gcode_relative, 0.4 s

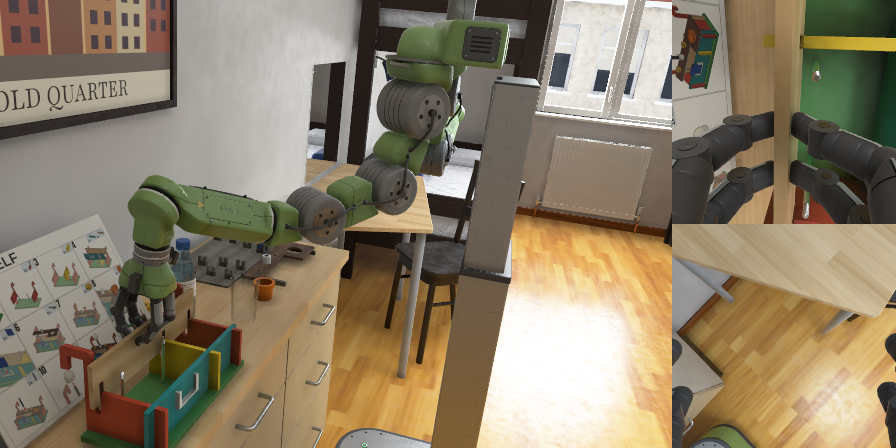R 161 -721 226, 34 -28 -90, -71 -71 -5, 126, tips 18 -74 147, 18 74 147, -18 74 147, -18 -74 147. L 462 585 139, 15 0 -99, -99 0 -15, 2, tips 19 9 145, 18 -9 145, -18 -9 145, -18 9 146. Base. Camera -92 1393 686, 24 -92 -32, -96 -28 9

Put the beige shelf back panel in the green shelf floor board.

T2 G91 G1 X-0.3 Y0.3 Z-7.7 A0.0 B0.0 C0.0 S0.0
